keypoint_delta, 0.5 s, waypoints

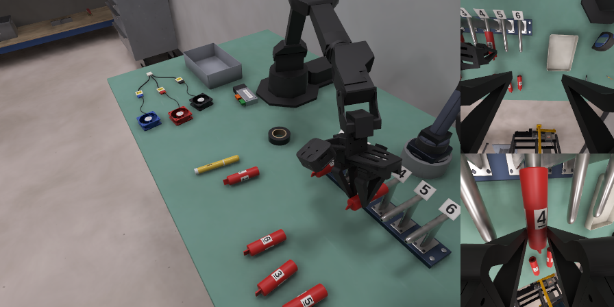R 196 467 357, 8 93 -36, 44 -35 -82, 23. L 270 264 219, 0 100 -2, 45 -2 -89, 66. Camera 566, -6 68 73, 100 9 0

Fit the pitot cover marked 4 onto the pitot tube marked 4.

R505501502493505511507494487 L500500500500500500500500500
